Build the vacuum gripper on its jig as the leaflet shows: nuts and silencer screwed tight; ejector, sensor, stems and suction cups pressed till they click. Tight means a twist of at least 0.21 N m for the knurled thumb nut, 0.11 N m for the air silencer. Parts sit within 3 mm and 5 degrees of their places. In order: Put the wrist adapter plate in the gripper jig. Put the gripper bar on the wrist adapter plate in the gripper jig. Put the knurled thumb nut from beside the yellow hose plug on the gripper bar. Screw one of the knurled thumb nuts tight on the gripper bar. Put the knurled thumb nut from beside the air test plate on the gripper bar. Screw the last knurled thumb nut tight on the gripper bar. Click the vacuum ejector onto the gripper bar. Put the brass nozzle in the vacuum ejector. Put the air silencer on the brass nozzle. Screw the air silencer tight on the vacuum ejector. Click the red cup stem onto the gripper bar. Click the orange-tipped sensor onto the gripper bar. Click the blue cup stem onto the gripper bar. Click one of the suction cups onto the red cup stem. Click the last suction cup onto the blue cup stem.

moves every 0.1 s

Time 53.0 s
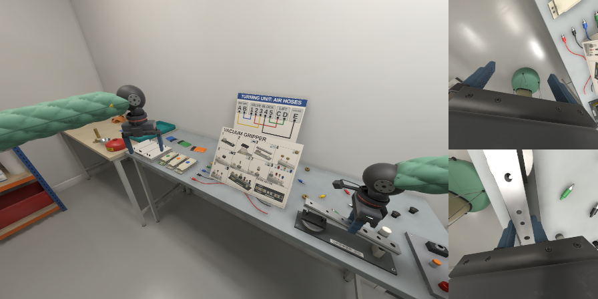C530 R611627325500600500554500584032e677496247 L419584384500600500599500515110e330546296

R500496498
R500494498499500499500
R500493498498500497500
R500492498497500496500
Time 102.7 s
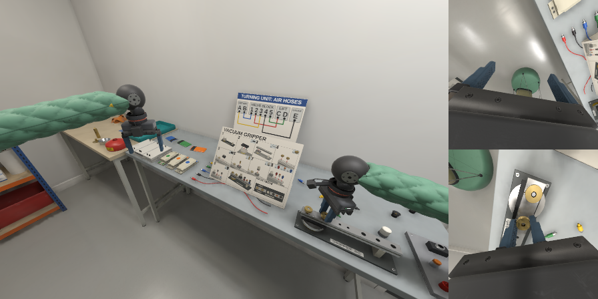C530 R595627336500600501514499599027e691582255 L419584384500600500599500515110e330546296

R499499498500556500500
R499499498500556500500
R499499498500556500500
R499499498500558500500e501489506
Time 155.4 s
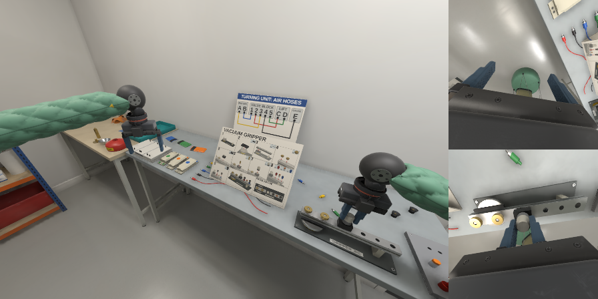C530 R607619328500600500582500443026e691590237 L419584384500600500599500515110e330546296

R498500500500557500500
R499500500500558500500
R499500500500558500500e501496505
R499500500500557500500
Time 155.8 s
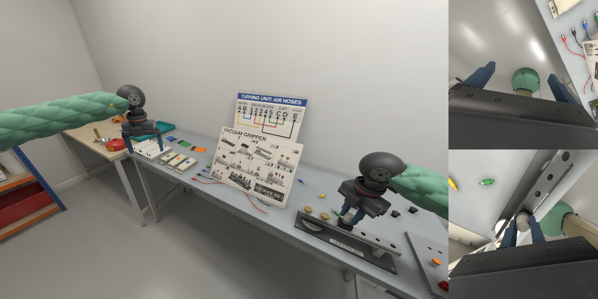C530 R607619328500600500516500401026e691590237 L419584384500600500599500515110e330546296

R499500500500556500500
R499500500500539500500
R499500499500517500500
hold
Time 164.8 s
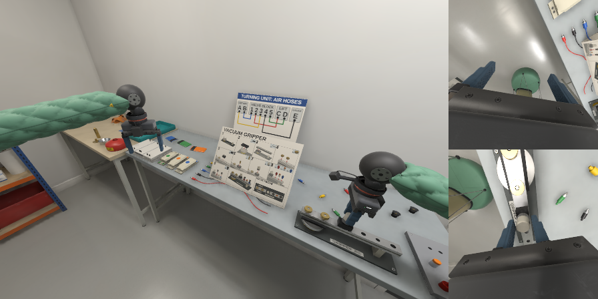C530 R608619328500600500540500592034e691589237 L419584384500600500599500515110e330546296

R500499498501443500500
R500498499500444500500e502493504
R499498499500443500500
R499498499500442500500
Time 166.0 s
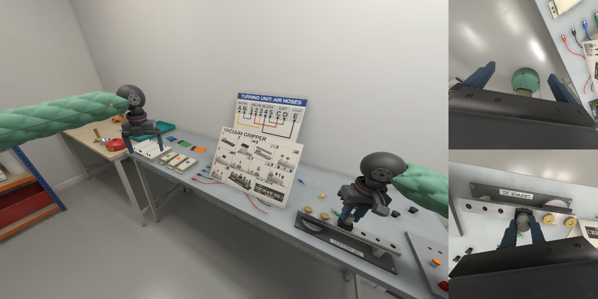C530 R608619328500600500402500519026e692588236 L419584384500600500599500515110e330546296

R499499499500553500500
R500499499500557500500e500496506
R500499499500557500500
R500499499500557500500
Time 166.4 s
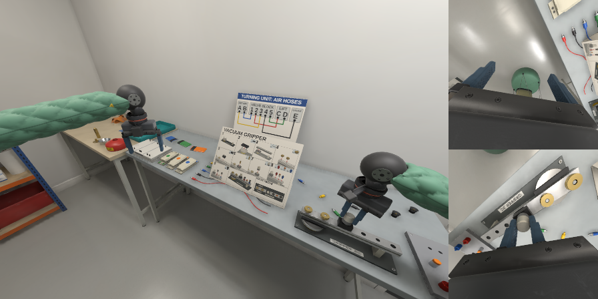C530 R608619328500600500444500583026e692589236 L419584384500600500599500515110e330546296

R500499499500557500500e501495505
R500499499500557500500
R500499499500558500500
R500499499500558500500
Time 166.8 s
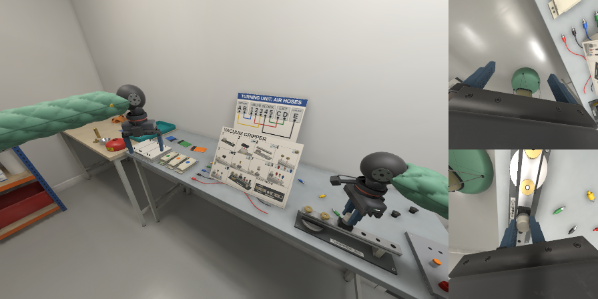C530 R608619328500600500531500595026e691590236 L419584384500600500599500515110e330546296

R500499499500558500500e500493507
R500499499500558500500
R500499498500558499500
R500499498500558500500
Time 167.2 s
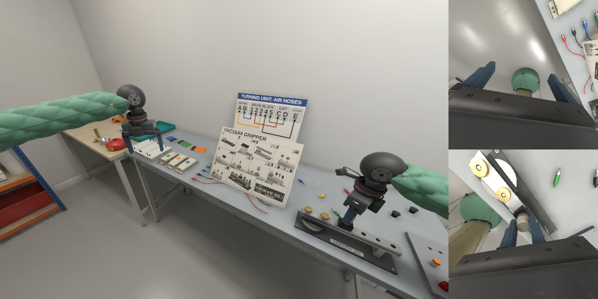C530 R608619328500600500591500542026e691590237 L419584384500600500599500515110e330546296

R499499498500558500500e501496505
R499499498500557500500
R499499498500557500500
R499499498500557500500e501496506
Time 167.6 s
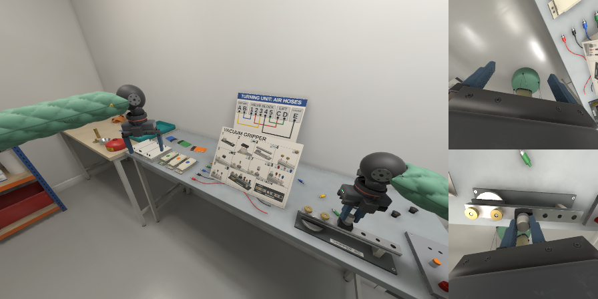C530 R608619328500600500596500472026e691591237 L419584384500600500599500515110e330546296

R499499498500557500500
R499499498500557500500
R499499498500556500500e500496506
R499499498500557500500
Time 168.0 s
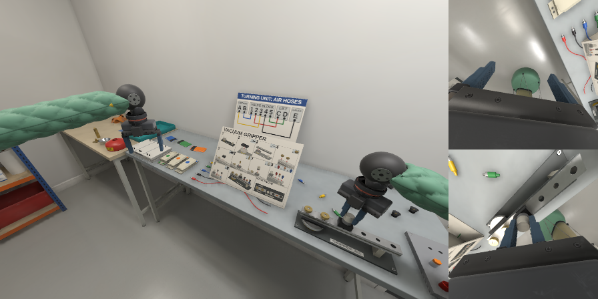C530 R608619328500600500546500411026e691591237 L419584384500600500599500515110e330546296

R499499499500557500500e502495504
R499499499500558500500
R499499499500544500500
R499499499500522500500
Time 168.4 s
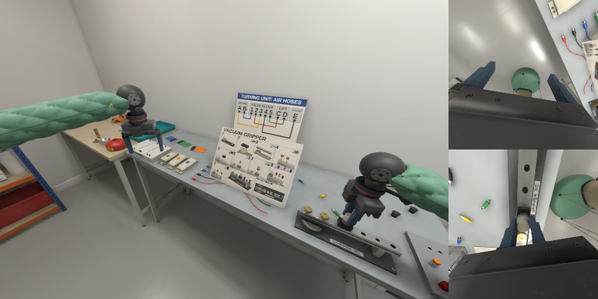C530 R608619328500600500470500405026e691592237 L419584384500600500599500515110e330546296

hold
hold
R499499499500499500510
R499499499500499501509
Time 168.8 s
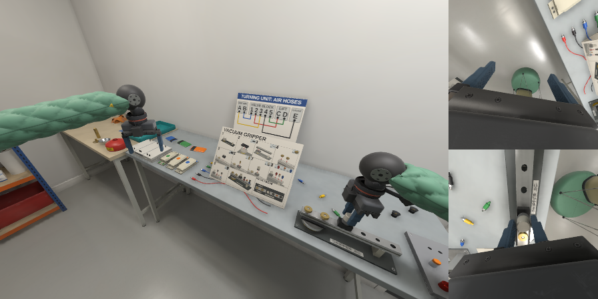C530 R608619328500600500469500405036e691592237 L419584384500600500599500515110e330546296

R499499498500494501500
R500498498500476500500e502493503
R500498499500456500500
R499498499500445500500
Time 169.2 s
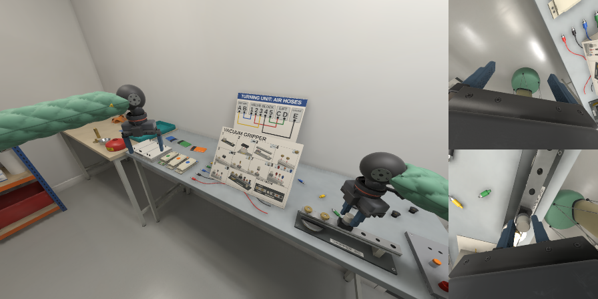C530 R608620328500600499500499400035e691592237 L419584384500600500599500515110e330546296

R499498499500444500500e502491506
R499498499500444500500
R499498499500444500500
R499498499501444500500e501494504
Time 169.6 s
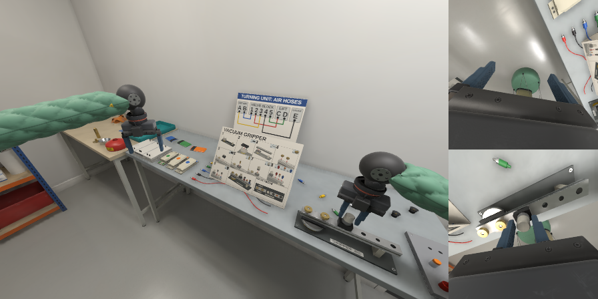C530 R608619328500600499572500431035e691591237 L419584384500600500599500515110e330546296

R500498498501444500500
R500498498500444500500
R499499499500443500500e502493505
R499499499500443500500
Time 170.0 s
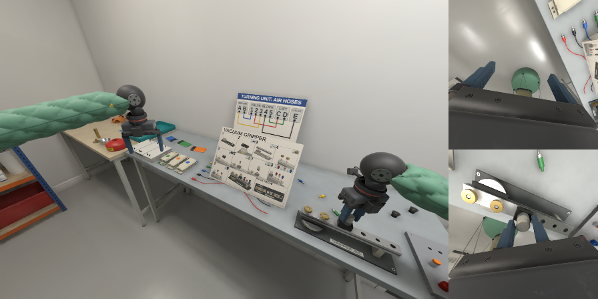C530 R608619328500600500599500514035e691591237 L419584384500600500599500515110e330546296

R499498499500444500500
R499498499500443500500e502492505
R499498499500443500500
R500498499500444499500
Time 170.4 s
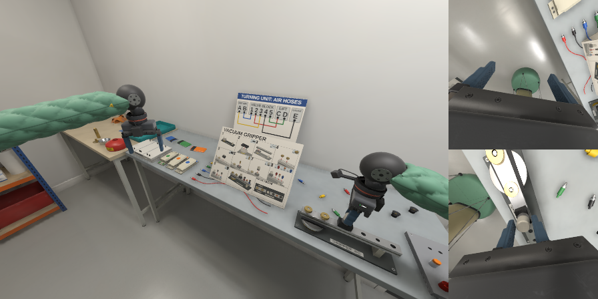C530 R608619328500600500559500581035e691590237 L419584384500600500599500515110e330546296

R500498499500444499500e502493506
R499498499500443500500
R499499498500443500500e501493504
R499498498501444500500
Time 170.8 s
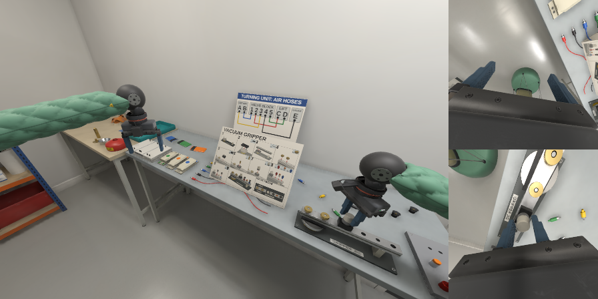C530 R608619328500600500481500598035e691589237 L419584384500600500599500515110e330546296

R499498498500444500500
R499498499500445500500e502493505
R500498499500443500500
R500498499500443500500
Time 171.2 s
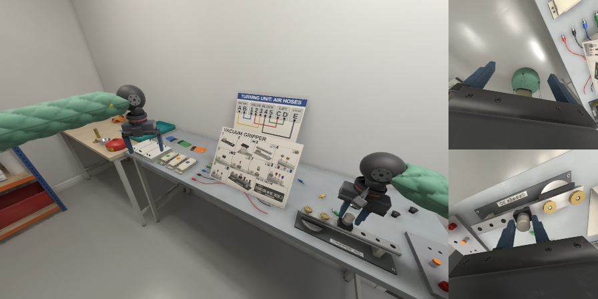C530 R608619328500600500417500556035e692589236 L419584384500600500599500515110e330546296

R499498499500444500466e502493505
R499499499500460500500
hold
R499498499500513500500
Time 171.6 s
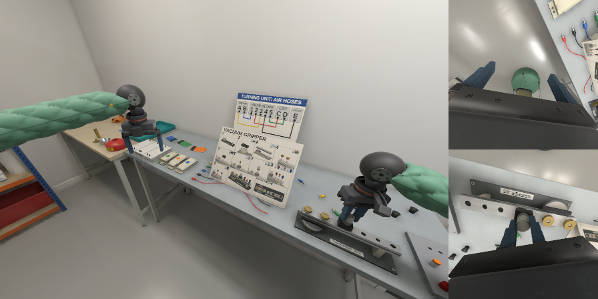C530 R608619328500600500401500515026e692588237 L419584384500600500599500515110e330546296

R499498499500540500500
R499498499501555500500e500497505
R499498499501559500500
R499498499500558500500e501495505
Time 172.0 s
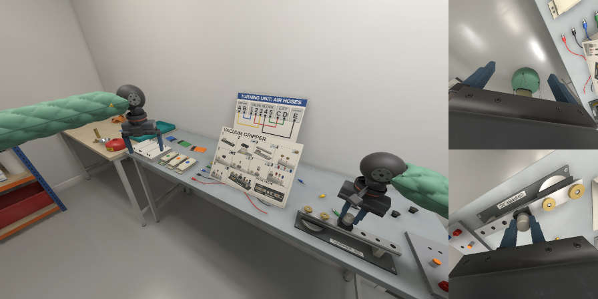C530 R608619328500600500431500572026e691589236 L419584384500600500599500515110e330546296

R499498499500559500500
R499498499500559500500
R499498499500559500500e501496506
R499498499500558500500
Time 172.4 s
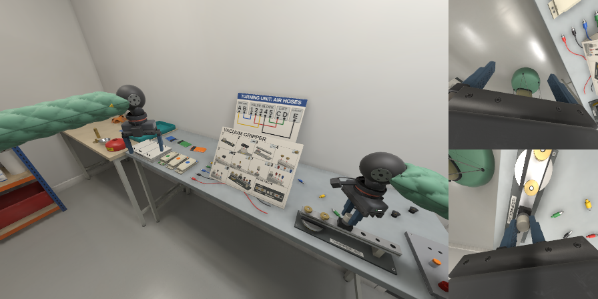C530 R608619328500600500519500598026e691589237 L419584384500600500599500515110e330546296

R499498499500558500500
R499498499500558500500e501496505
R499498499500560500500
R499498499500559500500
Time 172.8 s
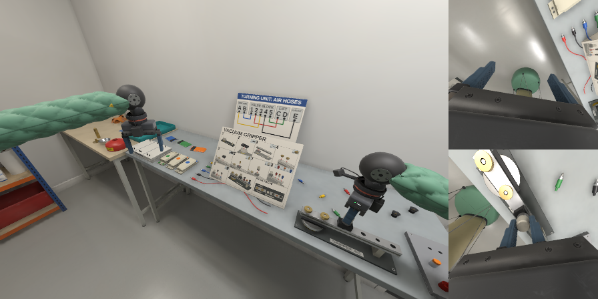C530 R608619328500600500585500552026e691590237 L419584384500600500599500515110e330546296

R499498499500558500500e501496505
R499498499500558500500
R499498499500558500500
R499498499500558500500e501497505
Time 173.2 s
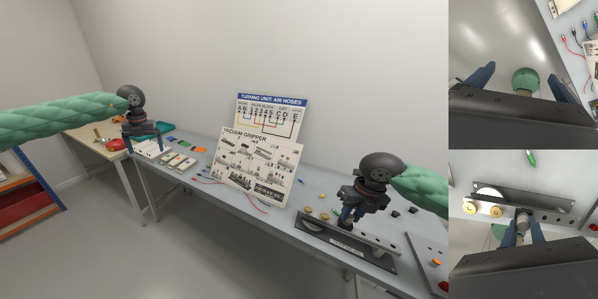C530 R608620328500600500596500473026e691591237 L419584384500600500599500515110e330546296

R499498499500559500500
R499498499500559500500
R499498499500550500500e501496505
R499498499500540500500
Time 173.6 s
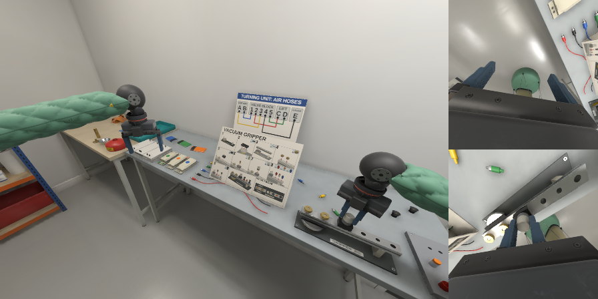C530 R608619328500600500552500414026e691591237 L419584384500600500599500515110e330546296

R499498498500531500500
R499498499500524500500
R500498499500514500500
R500498499
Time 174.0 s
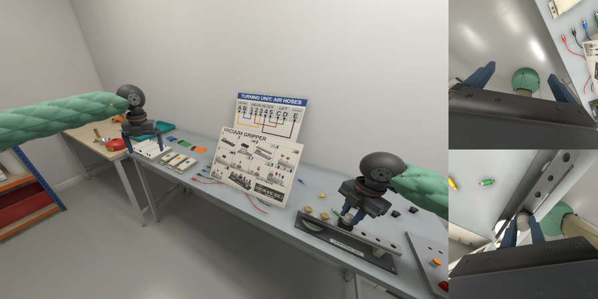C530 R608619328500600499527500404026e691592237 L419584384500600500599500515110e330546296

hold
hold
R500498499500501500513
hold
hold
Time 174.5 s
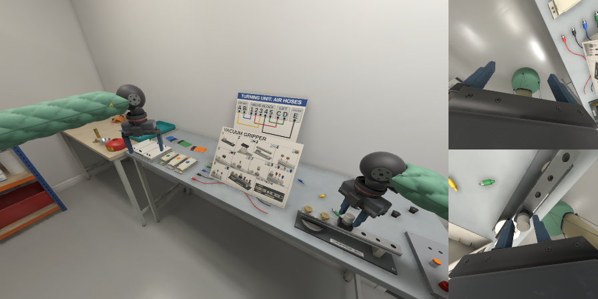C530 R608619328499600499526499403038e691592237 L419584384500600500599500515110e330546296

hold
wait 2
R499493498
R499486498
R500480498
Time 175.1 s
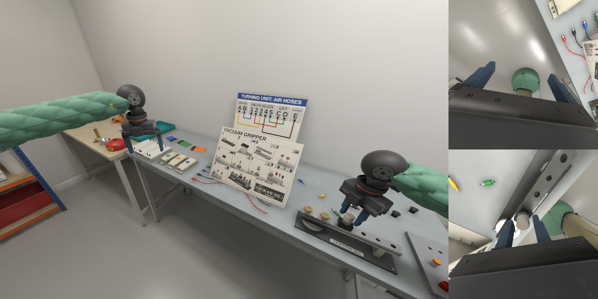C530 R608618328499600499526500403038e691592237 L419584384500600500599500515110e330546296

R502477497
R508481492e501500496
R516486486500501499500e499508485
R524494479500502499500e497512470
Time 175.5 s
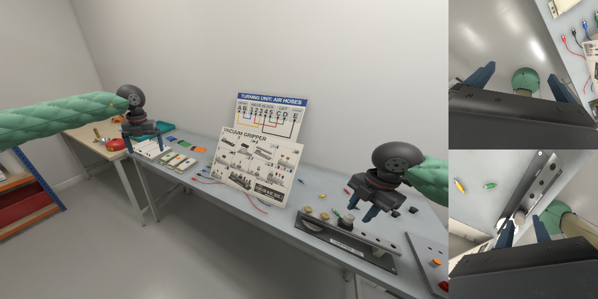C530 R611610325500600500525500403038e690594234 L419584384500600500599500515110e330546296

R530499474500503500500e494517459
R535505470500503500500e489525451
R538510469500503500500e484531448
R541515467500503499500
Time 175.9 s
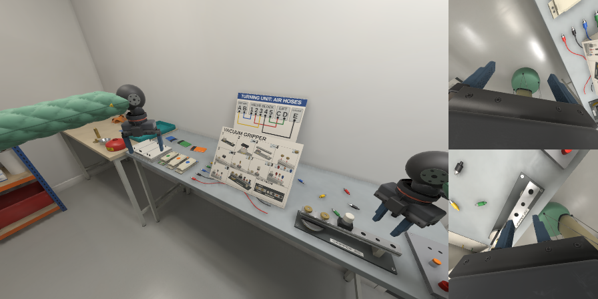C530 R625612314499600500521500402038e685606214 L419584384500600500599500515110e330546296

R543518466500504499500
R544520464500504499500e473524442
R543520465500504499500e473516445
R538519468500503499500
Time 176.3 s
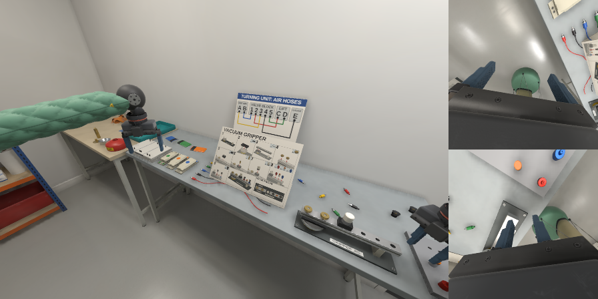C530 R643620300500600500516500401038e673617189 L419584384500600500599500515110e330546297

R533519473500503499500
R525517480
R519514485
R513510489500501500500
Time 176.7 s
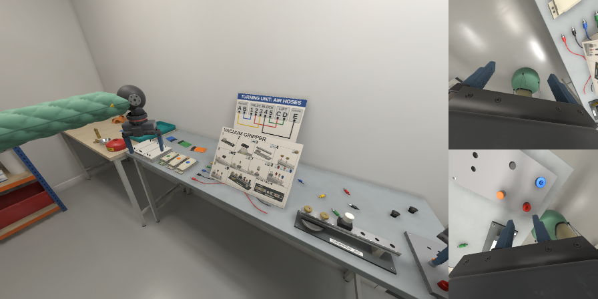C530 R654627292500600500513500401038e664621175 L419584385500600500599500515110e330547297

R508506492
R504503495
R502502497
hold
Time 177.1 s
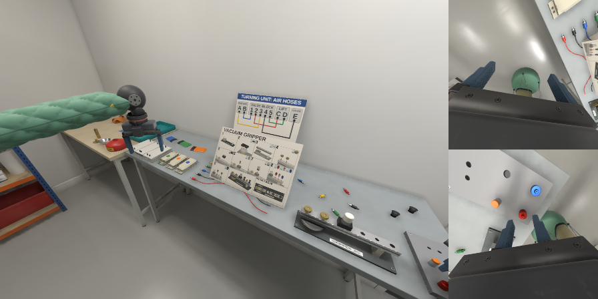C530 R657630289500600500512500401038e662622172 L419584385500600500599500515110e330547297

hold
hold
R499505499
R499512499
R499518499
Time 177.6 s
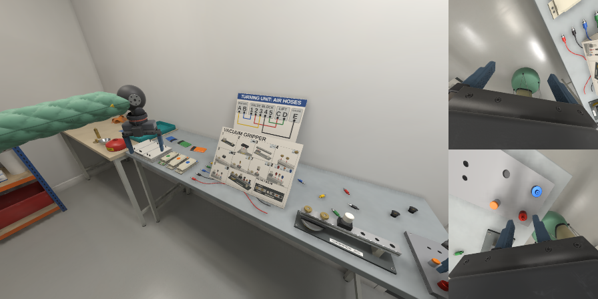C530 R657633289500600500512500401038e661623171 L419584385500600500599500515110e330547297

R499519500
R499517499
R499511499
R499504499
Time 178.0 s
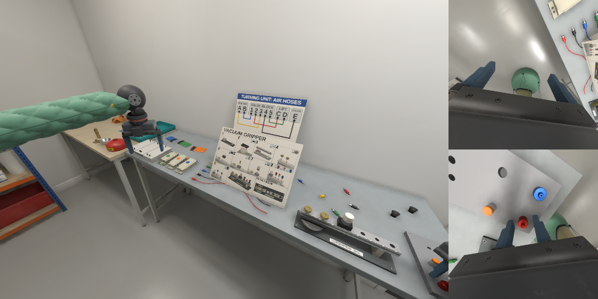C530 R657640289500600500512500401038e659624169 L419584385500600500599500515110e330547297

R499500499
hold
R499499499500500500462
Re505495503
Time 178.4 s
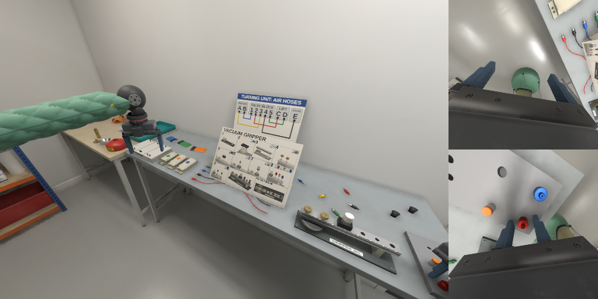C530 R657641289500600500512500401038e658624169 L419584385500600500599500515110e330547297

hold
hold
hold
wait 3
R500491499
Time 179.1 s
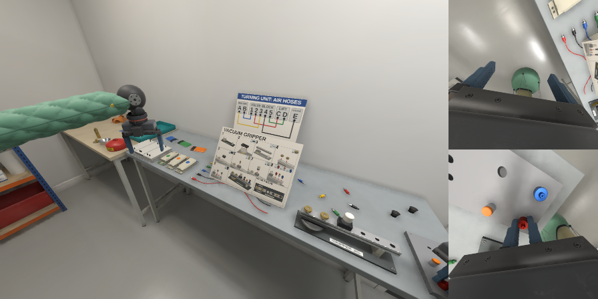C530 R657641289500600500512500401018e659623169 L419584385500600500599500515110e330546297

R499483499
R497474501
R492467504500501500500
R485465511500504500500
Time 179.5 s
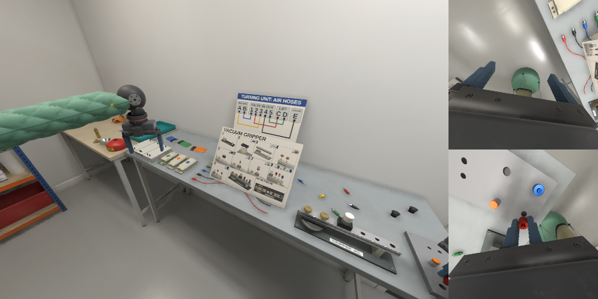C530 R656634290500600500512500401018e662622173 L419584385500600500599500515110e330546297

R476468518500506500500e525491538
R469474525500509500500e530483543
R463480529500510500500e536465543
R458486532500512500500e537461549
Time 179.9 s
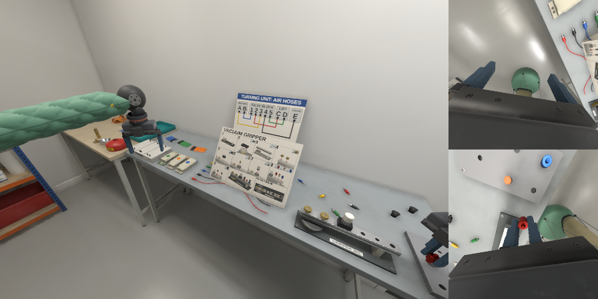C530 R644621300500600500500500400018e673615187 L419584385500600500599500515110e330547297

R455491534500512500500e533467557
R457498533500512501500e526476558
R460502531501510501500e521476555
R468506524501508501500e515481544
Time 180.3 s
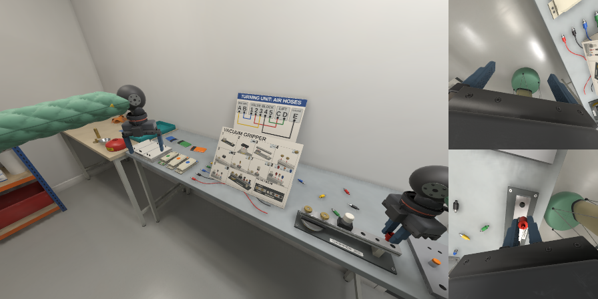C530 R627620314500600499484499401018e685603209 L419584384500600500599500515110e330546297

R477506517501505500500e509491534
R484505511501504500500e505496526
R489503507
R493502504500501501500
